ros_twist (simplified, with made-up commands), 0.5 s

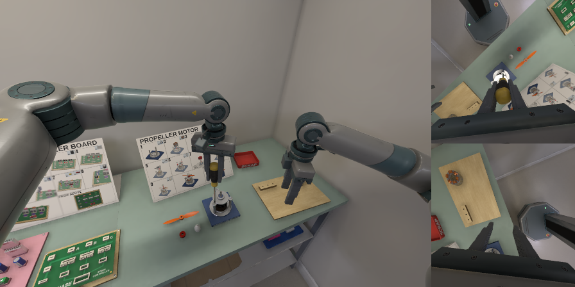R 468 -343 188, 0 0 -100, -94 35 0, 56. L 550 -100 235, -1 0 -100, 41 91 0, 29. Base. Camera 142 -21 667, 80 -17 -57, -20 -98 0

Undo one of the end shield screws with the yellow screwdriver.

right_twist: {linear: {x: 0.000, y: 0.000, z: 0.000}, angular: {x: 0.00, y: 0.00, z: 0.00}}
right_gripper: {position: 0.056}
left_twist: {linear: {x: 0.000, y: 0.003, z: -0.013}, angular: {x: 0.00, y: -0.01, z: -0.94}}
left_gripper: {position: 0.019}
cmd_vel: {linear: {x: 0.000, y: 0.000}, angular: {z: 0.000}}
